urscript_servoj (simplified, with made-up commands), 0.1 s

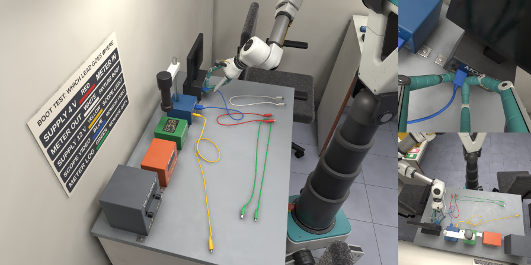R joints -3 72 -51 126 -3 -72 -172, 414 -429 846, 51 -37 -78, -45 -88 12, 9, tips 0 -24 196, 4 3 200, -1 3 198. Torso joints 469. Base. Camera 624 592 1635, -12 -69 -71, -99 16 0
servoj([-0.0526, 1.2490, -0.8925, 2.2035, -0.0587, -1.2627, -3.0001])
rq_move(242)
set_thumb([0.000, -0.024, 0.196])
set_index([0.004, 0.003, 0.200])
set_middle([-0.001, 0.003, 0.198])
set_torso([0.469])
set_base([0.000, 0.000, 0.0000])

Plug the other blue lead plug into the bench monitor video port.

servoj([-0.0603, 1.2471, -0.8960, 2.2096, -0.0763, -1.2732, -2.9887])
rq_move(145)
set_thumb([0.000, 0.016, 0.179])
set_index([-0.051, -0.029, 0.156])
set_middle([0.050, -0.029, 0.157])
set_base([0.000, 0.000, 0.0003])
